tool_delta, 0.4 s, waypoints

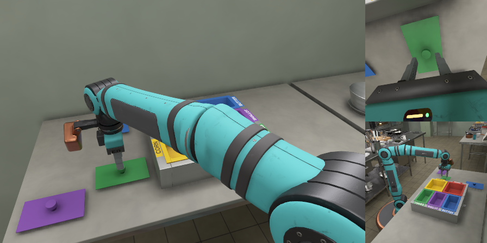R -205 520 547, 0 100 0, 29 0 -96, 46. Camera 585, -1 57 82, 100 1 0

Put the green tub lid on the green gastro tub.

R499500539
